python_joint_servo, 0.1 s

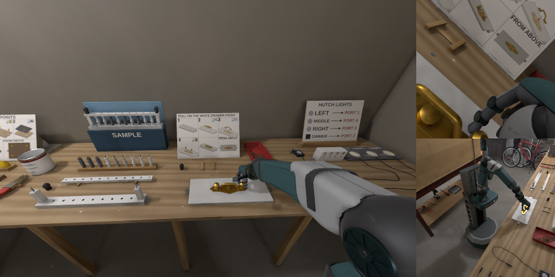R joints -13 4 123 16 0, 527 121 904, 0 0 -100, 98 22 0, 2, tips 1 33 124, 28 56 125, 6 44 72. Torso joints 476. Base. Head 12 31. Camera 28 191 1451, 84 17 -52, 20 -98 0
arm.servo_j([-0.222, 0.076, 2.138, 0.281, 0.000])
arm.gripper.move(0.002)
arm.move_thumb(0.001, 0.033, 0.124)
arm.move_index(0.028, 0.056, 0.125)
arm.move_middle(0.006, 0.044, 0.072)
torso.move(0.476)
base.move(0.000, 0.000, 0.000)
head.move(0.201, 0.543)

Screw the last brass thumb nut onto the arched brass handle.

arm.servo_j([-0.223, 0.077, 2.137, 0.281, 0.001])
arm.gripper.move(0.000)
arm.move_thumb(0.014, 0.041, 0.122)
arm.move_index(0.021, 0.049, 0.121)
arm.move_middle(0.006, 0.044, 0.071)
head.move(0.201, 0.545)
